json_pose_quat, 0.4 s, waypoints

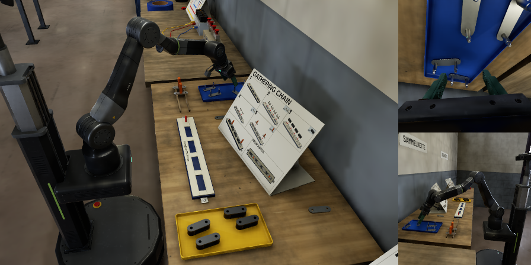R 707 327 66, 45 23 -86, -45 89 0, 72. Base. Camera 301 -1015 793, 14 78 -61, 98 -17 0
{"arm": {"position": [0.707, 0.327, 0.066], "rotation": [0.254, -0.226, 0.939, 0.059], "gripper": 0.072}, "base": [0.000, 0.000, 0.000]}

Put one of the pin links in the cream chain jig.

{"arm": {"position": [0.733, 0.301, 0.068], "rotation": [0.256, -0.212, 0.941, 0.058]}}
